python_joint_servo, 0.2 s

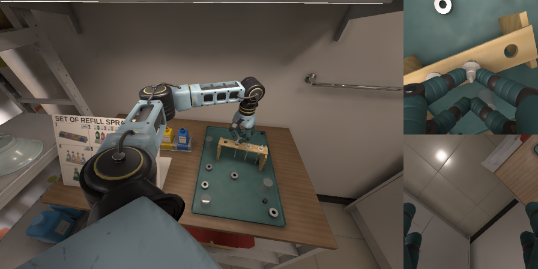R joints 124 31 -109 72 -63 98 128, 537 -189 354, 0 0 -100, 0 100 0, 112, tips 19 -66 131, 19 66 131, -19 66 131, -19 -66 131. L joints 78 62 -78 88 -96 91 131, 511 361 144, 0 0 -100, -27 96 0, 7, tips 18 12 130, 19 -11 130, -19 -6 131, -19 5 131. Torso joints 722. Base. Head 55 43. Camera 102 69 607, 42 60 -68, 82 -58 0
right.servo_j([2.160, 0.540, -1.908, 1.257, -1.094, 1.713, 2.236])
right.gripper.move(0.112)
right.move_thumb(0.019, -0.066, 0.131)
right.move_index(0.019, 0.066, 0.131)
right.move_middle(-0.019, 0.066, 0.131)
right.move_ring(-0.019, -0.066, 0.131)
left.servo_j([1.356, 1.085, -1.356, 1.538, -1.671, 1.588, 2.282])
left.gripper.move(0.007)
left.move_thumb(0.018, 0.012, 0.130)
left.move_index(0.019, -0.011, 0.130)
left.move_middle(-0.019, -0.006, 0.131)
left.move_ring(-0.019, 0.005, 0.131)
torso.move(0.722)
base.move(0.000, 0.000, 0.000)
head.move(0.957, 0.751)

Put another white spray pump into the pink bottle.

left.servo_j([1.417, 1.084, -1.324, 1.539, -1.646, 1.676, 2.282])
left.gripper.move(0.000)
left.move_thumb(0.018, 0.003, 0.126)
left.move_index(0.019, 0.002, 0.123)
left.move_middle(-0.019, 0.010, 0.122)
left.move_ring(-0.019, -0.011, 0.122)
